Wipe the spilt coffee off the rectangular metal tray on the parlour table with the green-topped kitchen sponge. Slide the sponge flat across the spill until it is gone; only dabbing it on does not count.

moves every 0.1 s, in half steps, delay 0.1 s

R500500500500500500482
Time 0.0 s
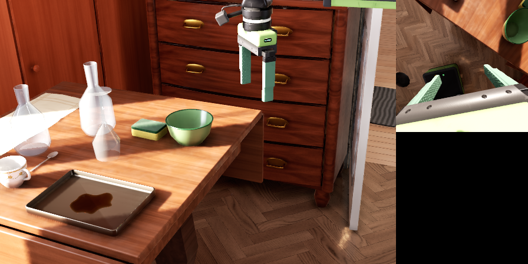C527 R528622545500600500467500594110e551555535

R493500503501502502500
R483500508501502504500
R462500520503506510500
R440498533504510515500
R411496552506518523500
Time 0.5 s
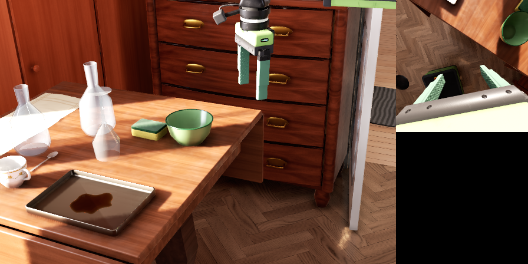C527 R524622547496600501470497595092e549555537

R384492570508522529500
R369488586509528534500
R360482598509530537500
R358480604507532538500
R359476609506534536500
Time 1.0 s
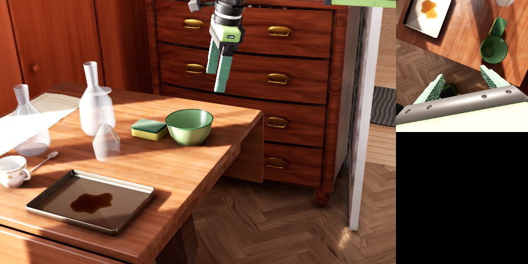C527 R499620564476597509489488599092e538555547

R364474615504536533500
R369474621501538533500
R376474626498538530500
R381476630497540528500
R389480633493540523500
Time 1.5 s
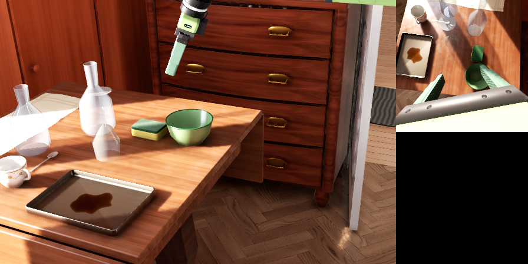C527 R473615587460590517517489598092e522555564

R399484636491542520500
R412488630490540516500
R429492616490536513500
R448494591492528509500
R465496565495520507500
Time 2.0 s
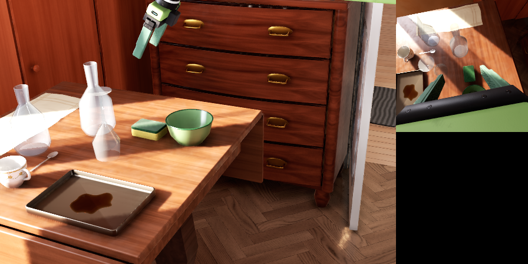C527 R456613612456587522542498591092e507555584

R480496539498512504500
R491498520
hold
hold
hold
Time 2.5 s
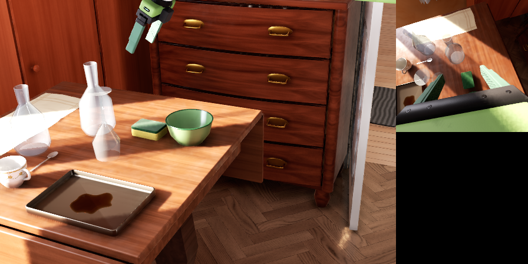C527 R453613617456587524547500588092e504555588

hold
R499504498
R499512498e500512500
R499526498e500526500
R500540500e498540501
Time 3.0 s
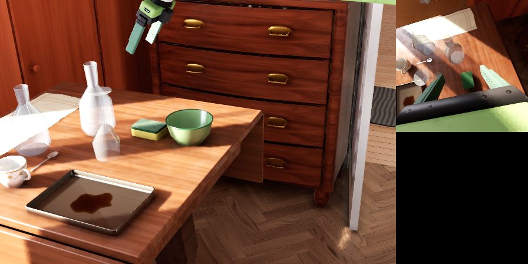C527 R453614617456586524547500588092e504556587

R500556500e495550504
R500568500e491558505
R500574500e489560506
R500572500e493560503
R500572500e495560504
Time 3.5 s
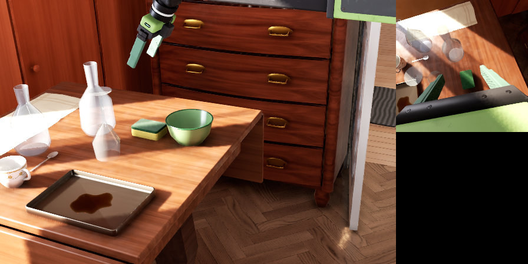C527 R453626617457587523547500588092e503568588

R500568500e497560503
R500570500e497560503
R500568500e498560501
R500570500e497560503
R500570500e498560501
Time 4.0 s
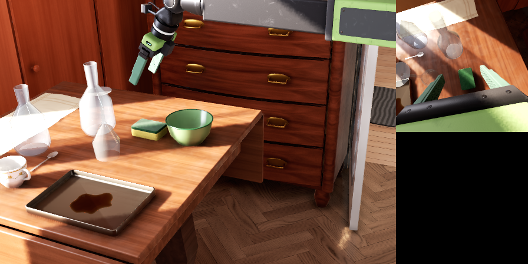C527 R453639617457587523547500588092e503580588

R500570500e497560503
R500568500e498560501
R500568500e498560501
R500564500e500560500
R500556500e506560498
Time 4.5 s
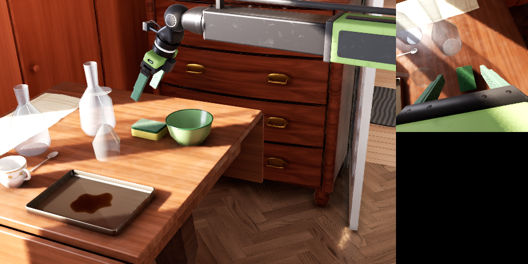C527 R453651617457587523547500588092e503593588

R500540500e505544496
hold
R500508500
hold
hold
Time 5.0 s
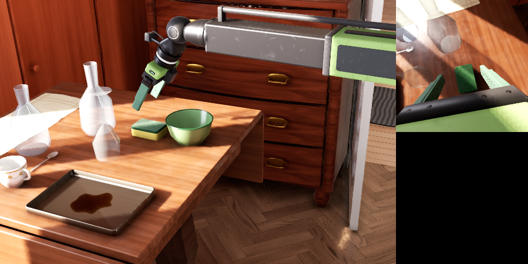C527 R453656617456586524547500588092e504598587

R500502500
R500512500e498510501
R500526500e498526501
R500544500e497542503
R498562501e493554503
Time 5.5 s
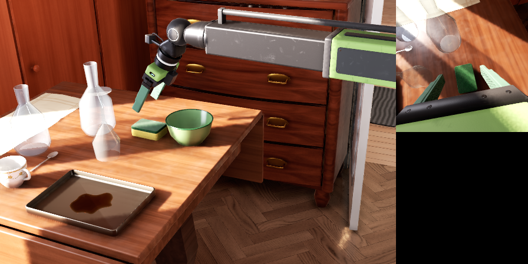C527 R454659617456586524547500588092e504601587

R500572500e491560505
R500574500e491560505
R499572498e494560502
R499570498e496560501
R500566500e500560500
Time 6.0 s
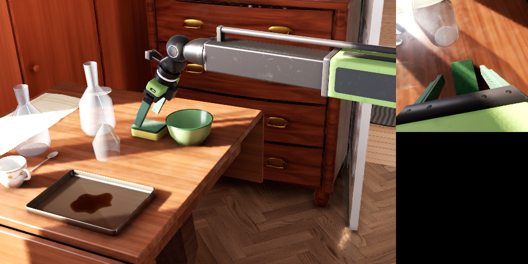C527 R453672617457587523547500588092e503614588

R500556500e507560497
R500538500e507544497
hold
R500506500
hold
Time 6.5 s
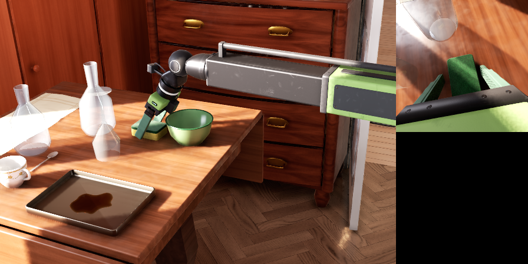C527 R453680617456586524547500588092e504622587

hold
R500500500500500500460
R500500500500500500460
R500500500500500500465
hold
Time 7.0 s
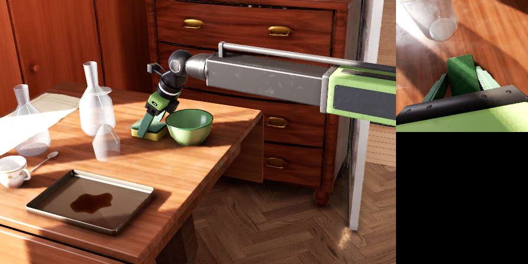C527 R453680617456586524547500588057e504622587

hold
hold
hold
hold
R500498500
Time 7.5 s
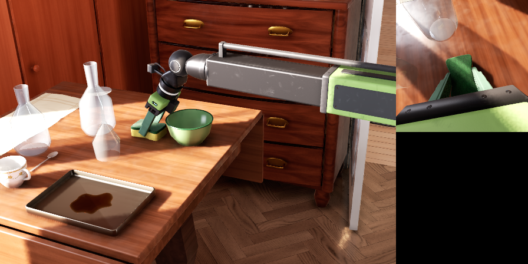C527 R453680617456586524547500588051e504622587

R500490500e498490501
R500474500e498474501
R500456500e500458500
R500438500e503446497
R500428500e507440497
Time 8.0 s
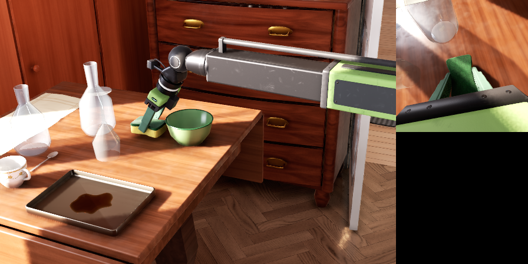C527 R453674617456586524547500588051e504616587

R500428500e505440496
R498428501e505440496
R498430501e502440499
R500432500e502440499
R500436500e498440501
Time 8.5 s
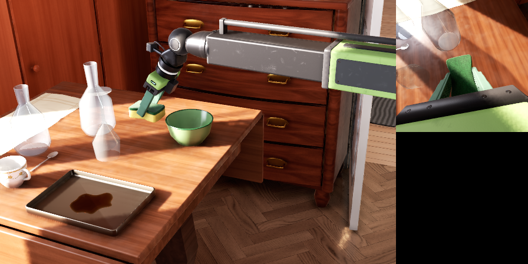C527 R453661617454586524547500588051e505604587

R500446500e493440503
R500464500e493458503
hold
hold
hold
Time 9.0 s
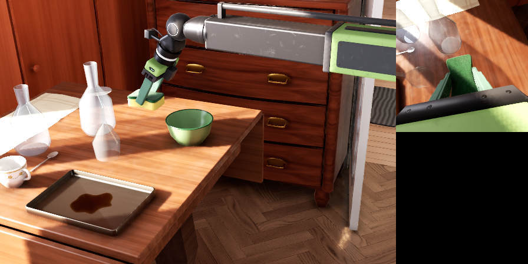C527 R453654617456587524547500588051e504596588

R504500489
R510498477
R522498451
R531498426
R538500400
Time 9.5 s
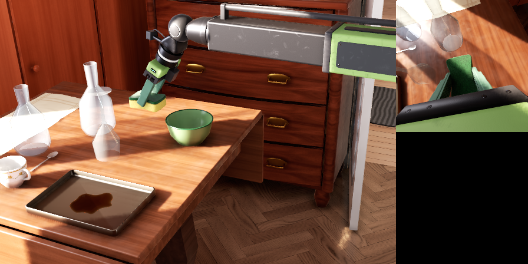C527 R456654611456586524547500588051e507596582

R538500382
R531500370
R519500364499498498500
R502500362
R485500363
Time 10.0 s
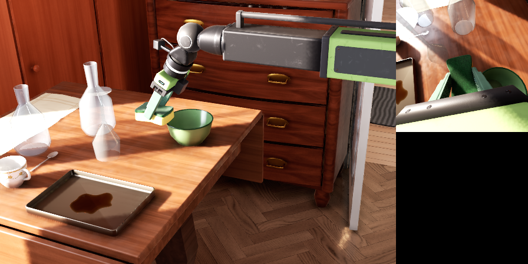C527 R461654585456586524547500588051e514596559

R463502368
R442502374
R423502385
R407502398
R393500409498498501500
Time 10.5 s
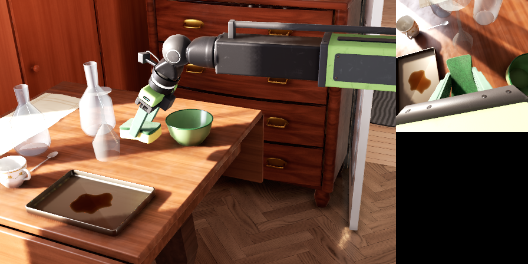C527 R450654561456587523547500588051e503596538

R385500421
R378500432
R375500441
R380500450500498500500
R390500460
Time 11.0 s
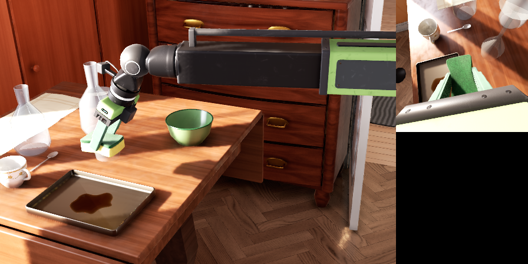C527 R426654547456587523546500589051e480596527

R415498471
R442498482
R468498490
hold
hold
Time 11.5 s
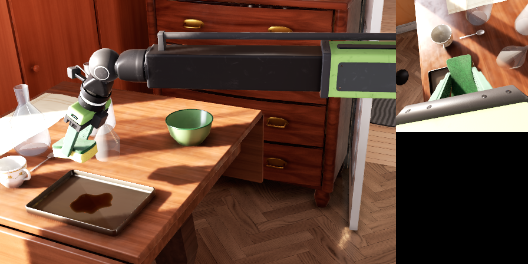C527 R414654543456587522546500589051e468596524

hold
hold
R498504501
R498514501e501516502
R500532500e501532502
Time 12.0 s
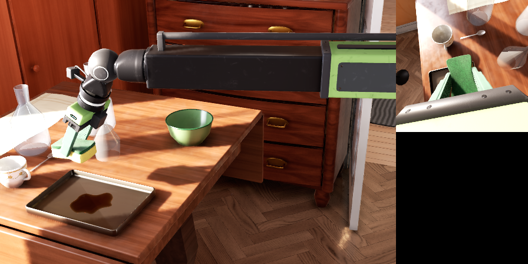C527 R414655543456587522545500589051e468596524

R500550500e498546501
R500568500e495556504
R500572500e493560503
R500572500e495560504
R500568500e498560501
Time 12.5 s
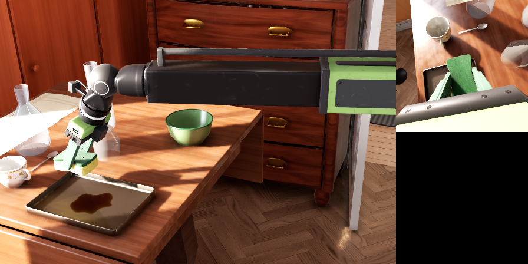C527 R414666543457588522545500589051e467607525

R500568500e498560501
R500568500e500560500
R500562500e504560499
R500548500e510552497
hold
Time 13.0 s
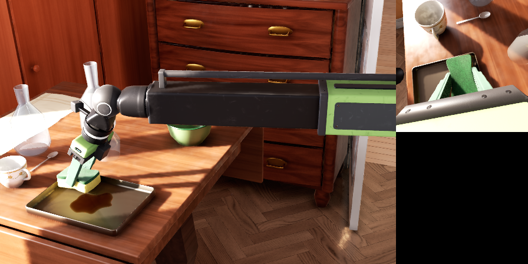C527 R414678544456587522545500589051e468620524

hold
hold
hold
hold
R515502493
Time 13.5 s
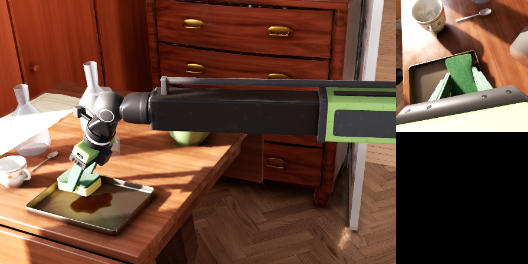C527 R414679543456587522545500589051e468621524

R533502484
R553500473
R568500466
R575502462
R579502462
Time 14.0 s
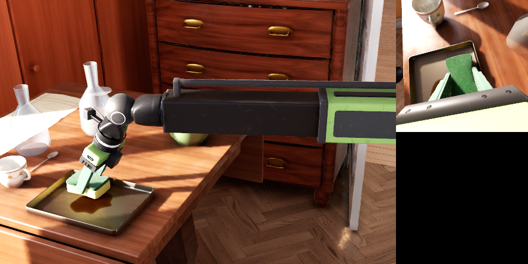C527 R423679539455587523545500589051e478621520

R579502462
R579502462
R571502461
R561502461
R540502457
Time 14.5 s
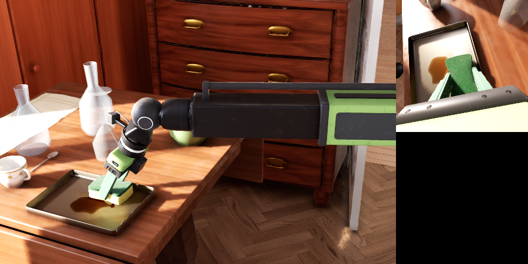C527 R438679531455587523545500589051e493621513

R521502452
R497502451
R478502456
R460502476
R447502494
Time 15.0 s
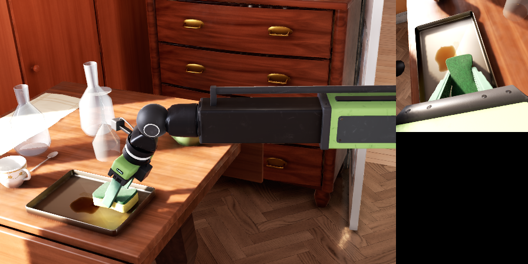C527 R438679523456587523546500589051e493621506

R435502512
R426500526
R421500536
R419500540
R422500537
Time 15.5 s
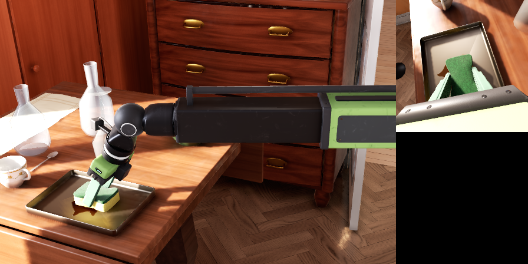C527 R425679527456587522545500589051e479621510

R426500532
R433500516
R442500498
R456500477
R470500460
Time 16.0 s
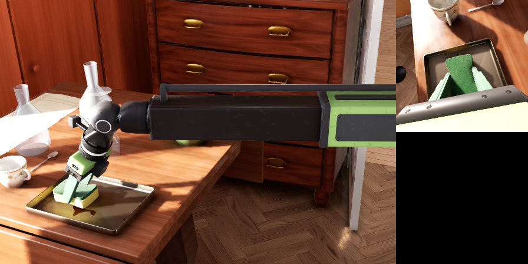C527 R412679530456587522546500589051e466621512

R492500452
R514500453
R539500456
R559500458
R570500459
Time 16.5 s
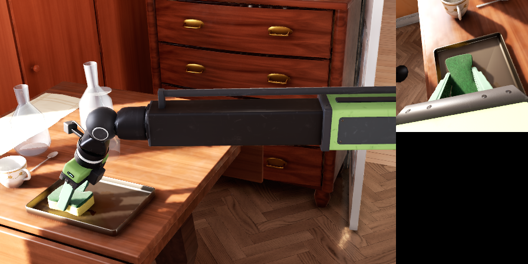C527 R415679521456587523545500589051e470621504

R577502461
R579502462
R579502462
R572502465
R559502471
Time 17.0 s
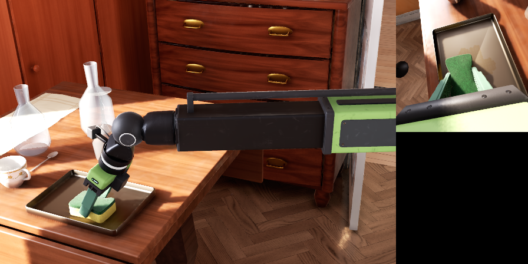C527 R430679513455587523545500589051e485621497

R539502481
hold
hold
hold
hold
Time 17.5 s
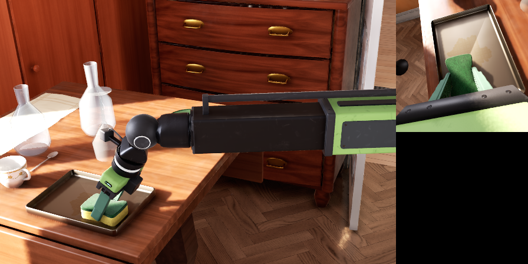C527 R435679511455587523545500589051e490621495

hold
R502492499e502492499
R502478499e502478499
R502460499e502460499
R499440498e506448498
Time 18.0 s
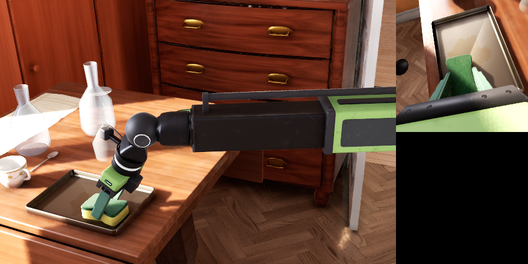C527 R435677511456587522545500589051e490618495

R500426500e510442497
R500426500e510440497
R500428500e506440498
R500430500e503440500
R500430500e503440500
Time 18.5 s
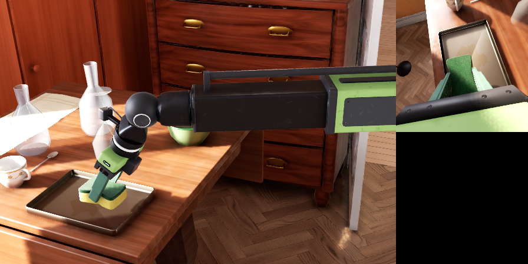C527 R435664511454586523545500589051e491606495

R500432500e500440500
R500442500e494440502
R500458500e493454503
Re495474504
hold
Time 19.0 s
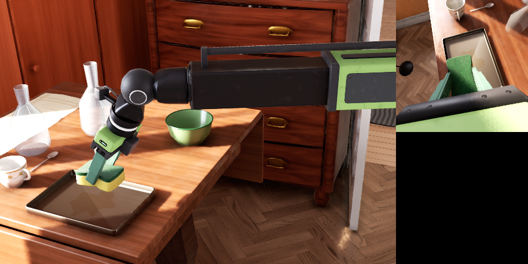C527 R435654511456587522545500589051e490596495

hold
hold
R505500509
R510500522
R525500547
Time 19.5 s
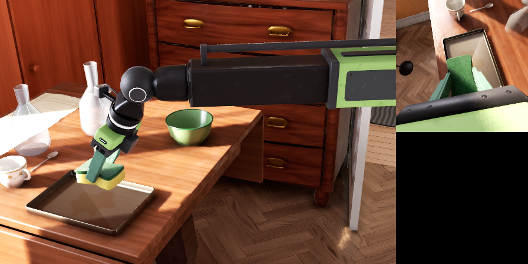C527 R436654512456587522545500589051e490595496

R537500571
R548500595
R555500610
R557500621
R556500627
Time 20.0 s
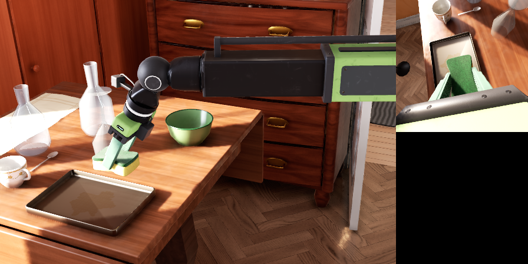C527 R445654530456587522545500589051e499595512

R553500629
R550500629501502502500
R546500630
R543500633
R537500635
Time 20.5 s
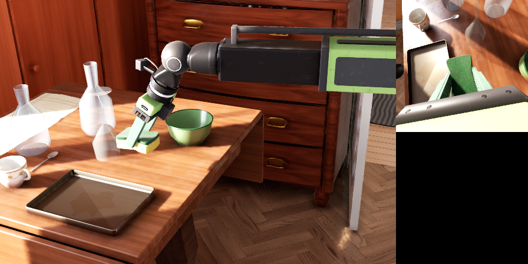C527 R455654556455587522546501589051e509596534

R533498636
R525498636
R518498637
R509498639
R499500639502502499500
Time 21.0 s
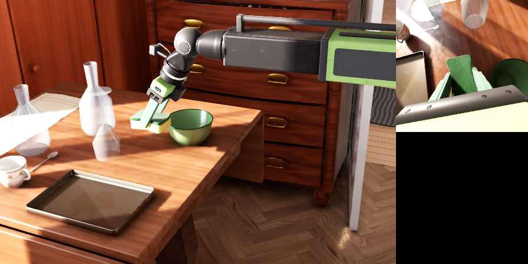C527 R460654583455586523546501589051e513596558

R489498640
R478500636
R471500624
R467500609
R469498582
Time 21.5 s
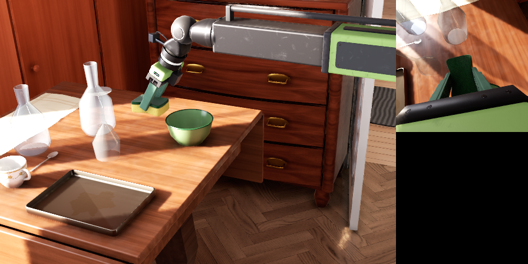C527 R456654609456587523546500589051e507595581

R477498557
R485498530
hold
hold
hold
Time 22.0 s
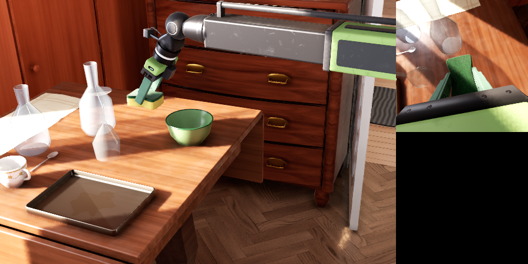C527 R453653617456587523546500589051e504595588

hold
R500504500
R500514500e501516502
R500532500e501532502
R498550501e497546503
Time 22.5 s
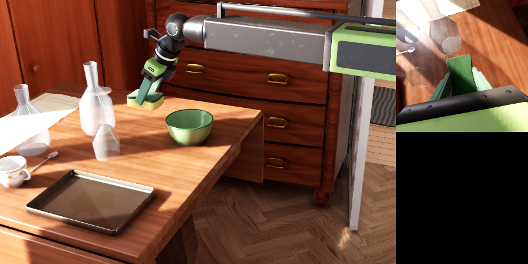C527 R453655617456587523546500589051e504597588

R498566501e494556505
R500572500e491560505
R500572500e495560504
R500568500e498560501
R500568500e498560501
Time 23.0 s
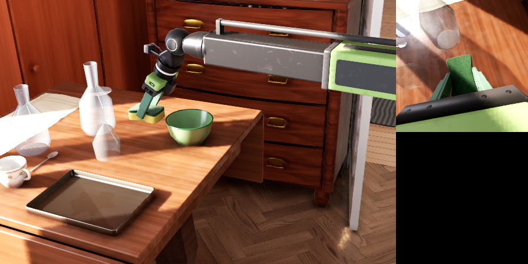C527 R453668617457587523547500589051e503609588

R500568500e498560501
R500564500e502560499
R500554500e507558497
Re507540497
hold
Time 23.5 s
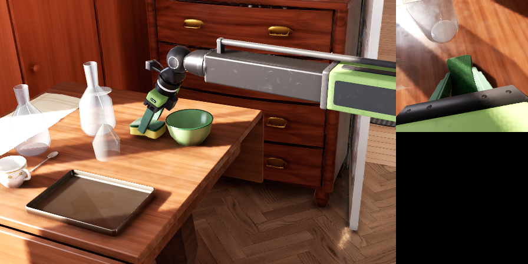C527 R453679617456587523547500589051e504621588

R500504500
hold
hold
R500502500500500500540
R500502500500500500540
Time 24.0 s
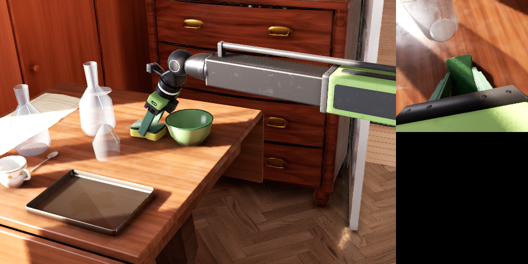C527 R453680617456587523547500589060e504622588

R500500500500500500532
hold
hold
hold
hold
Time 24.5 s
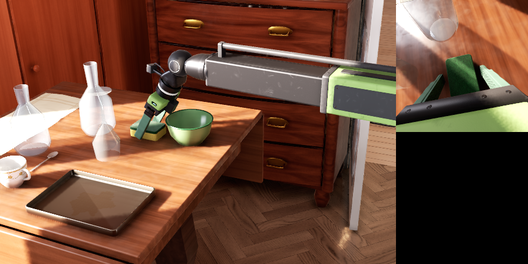C527 R453680617456587523547500589092e504622588

hold
R500496500
R500488500e500488500
R500472500e500474500
R500456500e502458499
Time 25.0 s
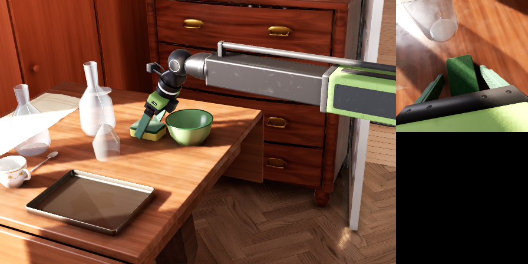C527 R453678617456587523547500589092e504620588

R499438498e506446498
R499428498e509440495
R500426500e509440495
R500428500e506440498
R500430500e504440499
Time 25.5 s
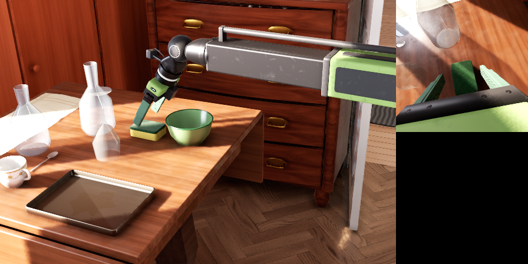C527 R453666617454586524547500589092e505609587

R500430500e503440500
R500432500e502440499
R500432500e502440499
R500438500e497440503
R500450500e493446503
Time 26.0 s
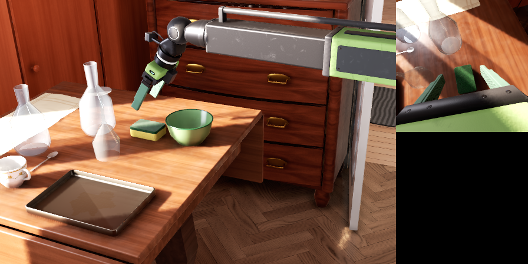C527 R453654617455586524547500589092e505596587

R500468500e495464504
hold
hold
hold
hold
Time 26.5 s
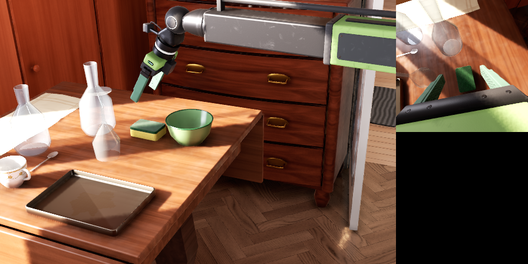C527 R453650617456587523546500589092e504592588

hold
hold
hold
hold
hold
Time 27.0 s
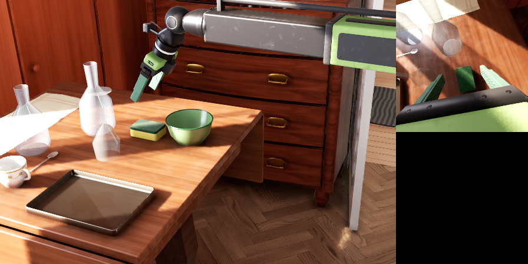C527 R453650617456587523546500589092e504592588

hold
hold
hold
hold
hold
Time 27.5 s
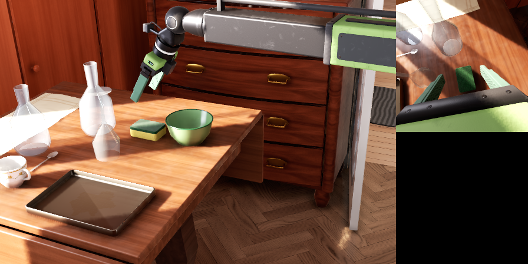C527 R453650617456587523546500589092e504592588

hold
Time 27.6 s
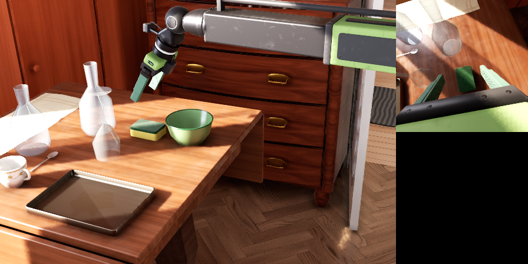C527 R453650617456587523546500589092e504592588

hold
hold
hold
hold
hold
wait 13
done
